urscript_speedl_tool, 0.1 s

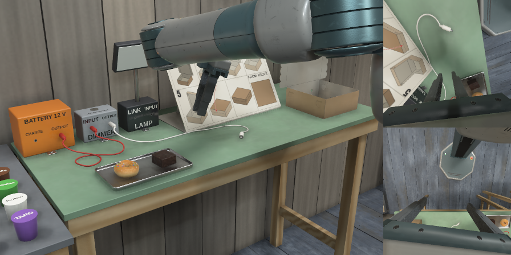R 405 189 1034, 0 100 0, -90 0 -43, 128. L 17 422 1225, -30 95 -10, 31 0 -95, 30. Base. Camera 522, -1 36 93, 100 2 0

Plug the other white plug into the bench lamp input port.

speedl(in_tool([0.000, -0.003, 0.000, 0.00, 0.00, 0.00]), a=5) # right
rq_move(0) # right
speedl(in_tool([0.144, 0.032, -0.019, -0.24, 0.00, -0.72]), a=5) # left
rq_move(196) # left
set_base([0.000, 0.000, 0.00])
